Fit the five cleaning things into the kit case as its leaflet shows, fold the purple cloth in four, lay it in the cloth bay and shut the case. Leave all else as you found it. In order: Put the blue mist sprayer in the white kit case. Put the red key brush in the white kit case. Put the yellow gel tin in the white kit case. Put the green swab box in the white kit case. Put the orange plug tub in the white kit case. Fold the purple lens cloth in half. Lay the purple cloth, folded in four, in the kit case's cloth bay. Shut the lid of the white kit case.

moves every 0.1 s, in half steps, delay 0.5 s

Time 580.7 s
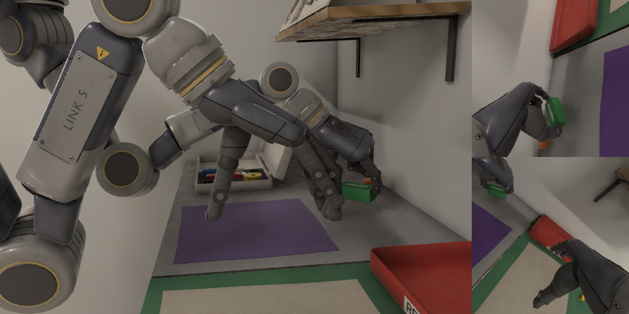C513 R506536347500600500600500506096t515488623i521606624m504606625r487607622l472604602e441549351 L549556423527590534420501560036t515486625i515415626m506455563r490458557l478458551e451541413

L411496563499470502500
L411498563499470502500
L412498566497472503500
L414498566492472503500
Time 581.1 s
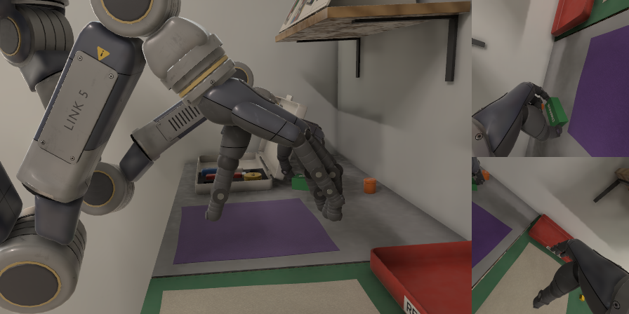C513 R506536347500600500600500506096t515488623i521606624m504606625r487607622l472604602e441550351 L530554437519590539410501543036t515486625i515415626m506455563r490458556l478458551e438549416

L414502566492472503500
L417504565493472501500
L426506558493476501500
L439510548493480501500
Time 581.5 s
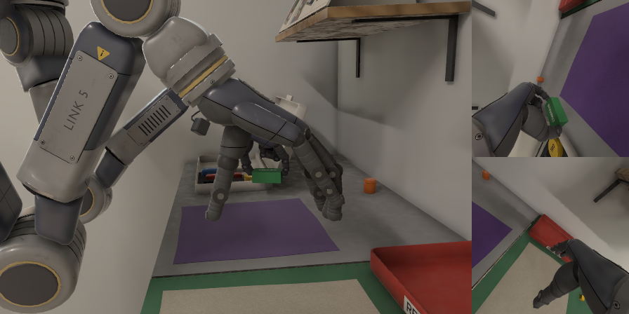C513 R506536347500600500600500506096t515488623i521606624m504606625r487607622l472604602e441550351 L510553450510591541403501522036t515486625i515415626m506455563r490458556l478458551e426555421

L461516532496486500500
L478520517
L491514505499498502500
hold
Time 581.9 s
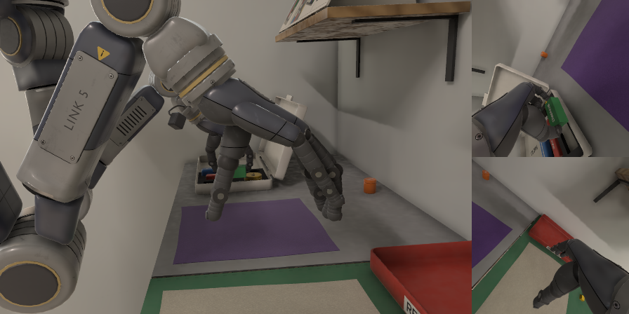C513 R506536347500600500600500506096t515488623i521606624m504606625r487607622l472604602e441550351 L492554465501593537400500502036t515486625i515415626m506455563r490458556l478458551e415557427

hold
Lt502486498r500499500
hold
hold
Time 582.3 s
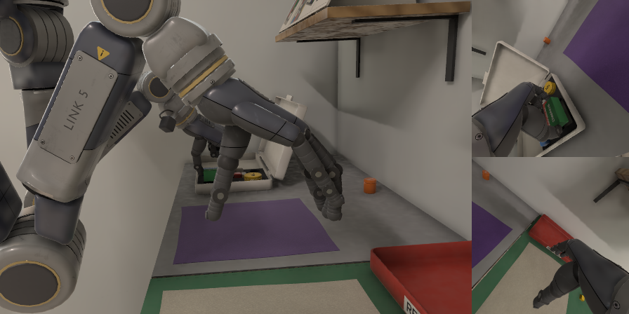C513 R506536347500600500600500506096t515488623i521606624m504606625r487607622l472604602e441550351 L484558471498594534400500494036t515486625i515415626m506455563r490458556l478458551e406557431

hold
L498500499
L498502499
L498504499499500497500
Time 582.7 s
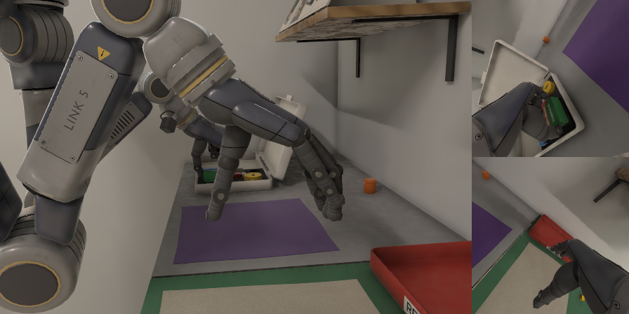C513 R506536347500600500600500506096t515488623i521606624m504606625r487607622l472604602e441550351 L485558470497594533400499494036t516486624i515415626m506455563r490458556l478458551e406557431

L498506499
L497506501
L497506501
L498506499504500502500
L499508497510500502500
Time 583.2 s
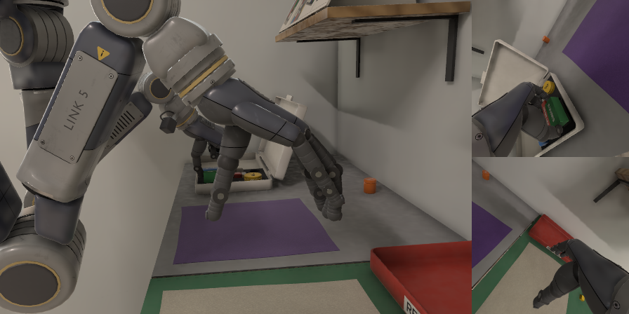C513 R506536347500600500600500506096t515488623i521606624m504606625r487607622l472604602e441550351 L485558471497594533400499494036t516486624i515415626m506455563r490457556l478458551e406557431

L498510495513500501500
L498510495515500500500
L498508495512500498500
hold
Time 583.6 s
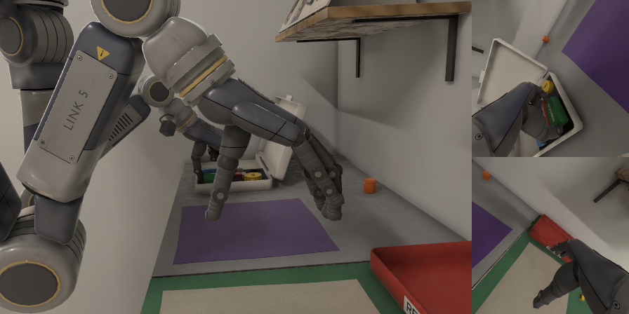C513 R506536347500600500600500506096t515488623i521606624m504606625r487607622l472604602e441550351 L485560471498594533400500494036t516486624i515415626m506455563r490457556l478458551e403557432

L498500499502500501500
hold
hold
L498500499
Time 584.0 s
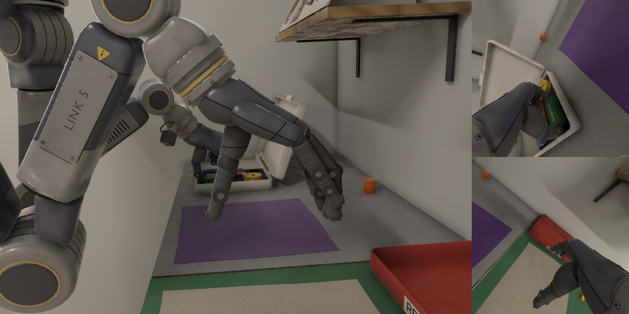C513 R506536347500600500600500506096t515488623i521606624m504606625r487607622l472604602e441550351 L485562470497591541400500494036t516486624i515415626m506455563r490457556l478458551e398557435

hold
Lt500493500i500507500
Lt501500500i500501500
L498498499t500502500i500499500
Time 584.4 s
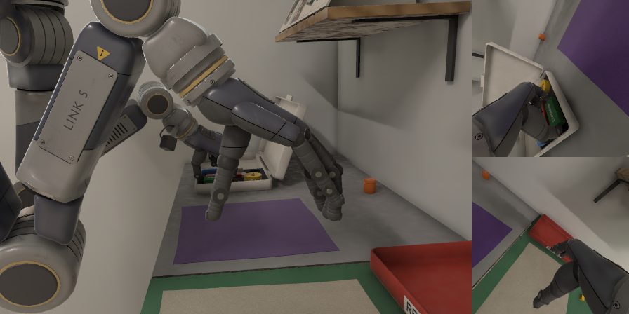C513 R506536347500600500600500506096t515488623i521606624m504606625r487607622l472604602e441550351 L485562470497590544400500494036t515486624i515415626m506455563r490457556l478458551e397557436

Lt500503500i500497500
Lt500502500
Li500498500
Li500499500
Li500502500
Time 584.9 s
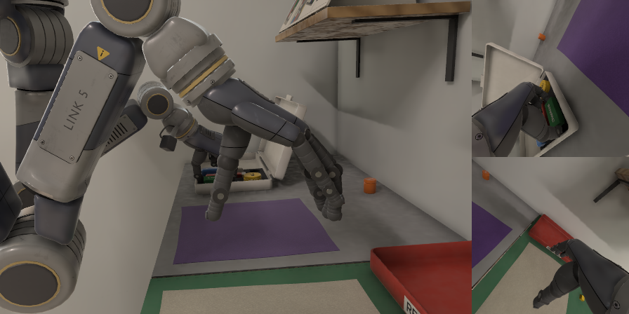C513 R506536347500600500600500506096t515488623i521606624m504606625r487607622l472604602e441550351 L485562470497590544400500494038t515487624i515414626m506455563r490457556l478458551e397557436

L498490499
L501478498498500499500
L514468488494496500500t500496500i500506500m500502512r500503510l501503508
L530462474489490500500i500510500
L550470458482484497500
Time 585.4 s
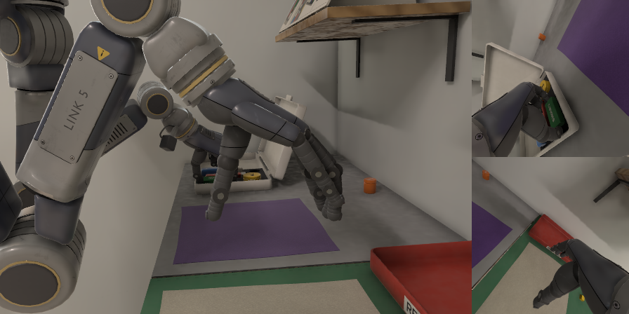C513 R506536347500600500600500506096t515488623i521606624m504606625r487607622l472604602e441550351 L485562470497590544400500494041t515489624i515411626m506455563r490457556l478458551e397557436

L568484446476480496500t500497500e598486441
L577492439474478496500t500497500e590480440
L578496437473476493500t500497500
L578496441471476492500t500497499i500506499m500500499
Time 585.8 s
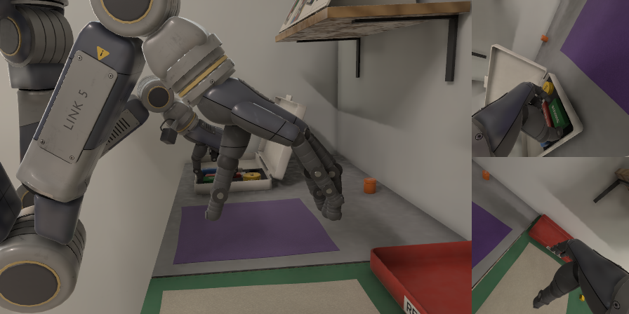C513 R506536347500600500600500506096t515488623i521606624m504606625r487607622l472604602e441550351 L486558469497591542400500493039t515489624i515415626m506456565r490458558l478459553e403557433

L580496449472476490500t500499500i500501500m500499500
L584496459474476489500
L589496472475478487500
L593496484474478485500i500499500
